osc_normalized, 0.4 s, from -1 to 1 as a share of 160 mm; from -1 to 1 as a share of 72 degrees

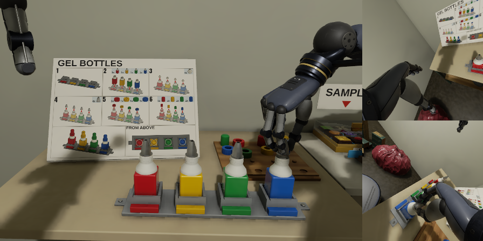R 378 -191 139, -1 0 -100, 44 90 0, 12, tips 15 32 124, 24 58 125, 6 59 125, -10 43 56, -22 42 51. L 523 227 323, 0 0 -100, -100 0 0, 96, tips 15 12 123, 21 -106 124, 4 -106 125, -13 -107 122, -28 -104 102. Base. Camera 201 323 351, 62 -72 -31, -75 -66 2

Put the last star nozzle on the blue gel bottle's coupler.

[0.003, 0.000, -0.039, 0.001, -0.006, 0.000, 1.00, 0.000, 0.000, 0.000, 0.000, 0.000, 0.000, 0.000, 0.000, 0.000, 0.000, 0.000, 0.000, 0.000, 0.000, 0.000, 0.000, 0.000, 0.000, 0.000, 0.000, 0.000, -1.00, 0.000, 0.000, 0.000, 0.000, 0.000, 0.000, 0.000, 0.000, 0.000, 0.000, 0.000, 0.000, 0.000, 0.000, 0.000, 0.000, 0.000, 0.000]
